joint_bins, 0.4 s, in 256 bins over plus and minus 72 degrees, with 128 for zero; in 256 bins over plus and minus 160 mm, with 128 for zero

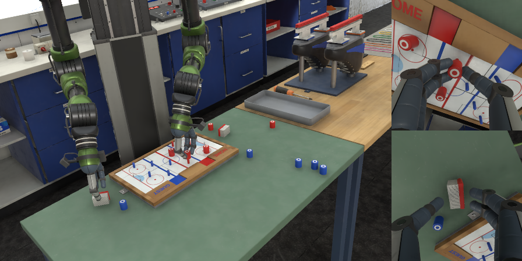R joints -5 -18 107 -10 -52 -163, 400 -209 49, -4 1 -100, -99 15 4, 40, tips 0 -29 145, 12 28 146, -12 28 147. L joints -22 -23 112 16 -58 153, 332 94 63, -7 5 -100, 71 -70 -8, 11, tips 0 14 144, 12 -15 146, -12 -12 146. Torso joints 709. Base. Camera 1386 -126 693, -86 21 -46, 29 95 -10

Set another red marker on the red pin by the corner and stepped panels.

128 128 125 127 130 129 81 128 128 128 128 128 128 128 128 128 128 128 125 129 130 127 0 128 128 128 128 129 127 128 128 127 128 128 128 128
